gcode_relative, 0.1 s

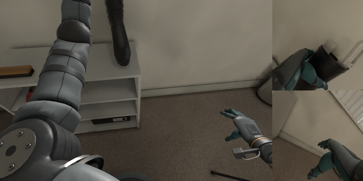R 551 -113 506, 33 24 -91, 74 53 41, 96, tips 15 -12 123, 21 106 124, 4 106 125, -12 107 122, -28 104 102. L 582 551 1041, 95 10 -30, 9 -100 -3, 96, tips 15 14 122, 21 -106 124, 4 -105 126, -13 -103 122, -28 -101 104. Camera 116 50 1032, 51 40 -76, 62 -79 0

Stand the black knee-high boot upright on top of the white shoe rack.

T2 G91 G1 X-0.3 Y-0.2 Z-2.4 A0.0 B0.0 C0.0 S89.7
